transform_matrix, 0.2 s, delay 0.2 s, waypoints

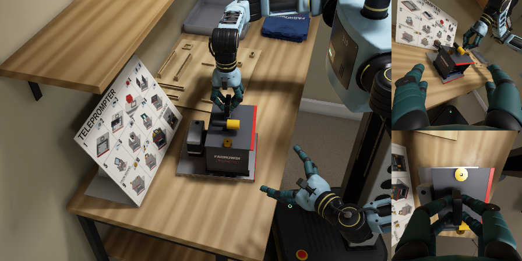R 433 0 208, -3 1 -100, -98 20 3, 9, tips 19 -12 130, 19 13 131, -19 13 131, -19 -12 131. L 314 292 214, 48 -85 -20, -68 -51 53, 112, tips 19 66 131, 19 -66 131, -19 -66 131, -19 66 131. Base. Camera 521 958 1024, 1 -72 -69, -100 3 -5
right matrix: -0.196 -0.980 -0.027 0.433 -0.981 0.195 0.015 0.000 -0.009 0.029 -1.000 0.208; gripper: 0.009; thumb: 0.019 -0.012 0.130; index: 0.019 0.013 0.131; middle: -0.019 0.013 0.131; ring: -0.019 -0.012 0.131
left matrix: 0.553 -0.680 0.482 0.314 0.121 -0.507 -0.854 0.292 0.824 0.531 -0.198 0.214; gripper: 0.112; thumb: 0.019 0.066 0.131; index: 0.019 -0.066 0.131; middle: -0.019 -0.066 0.131; ring: -0.019 0.066 0.131
base: 0.000 0.000 0.000

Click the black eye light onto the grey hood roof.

right matrix: -0.197 -0.980 -0.030 0.433 -0.980 0.196 0.018 -0.002 -0.012 0.033 -0.999 0.193; gripper: 0.000; thumb: 0.019 0.014 0.115; index: 0.019 -0.029 0.098; middle: -0.019 -0.028 0.098; ring: -0.019 0.028 0.099
left matrix: 0.553 -0.681 0.480 0.314 0.118 -0.506 -0.854 0.293 0.825 0.529 -0.200 0.214; thumb: 0.019 0.065 0.131; ring: -0.019 0.065 0.131
base: 0.000 0.000 0.001
